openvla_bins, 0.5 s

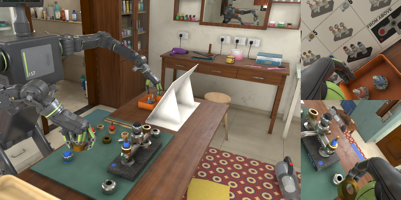R -235 150 799, -2 92 40, 100 -1 6, 36, tips 15 21 124, 24 73 126, 6 72 125, -10 43 56, -22 42 51. L 15 -43 1559, -4 92 39, -89 -21 41, 46, tips 15 -16 124, 24 -77 126, 6 -77 125, -10 -40 61, -21 -40 55. Base. Camera 652, 3 -92 -40

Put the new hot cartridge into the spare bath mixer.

128 128 128 128 128 128 56 128 128 128 128 128 128 128 128 128 128 128 128 128 128 128 102 126 63 127 148 136 140 128 127 128 128 128 128 128 129 128 128 128 130 129 129 131 128 128 128
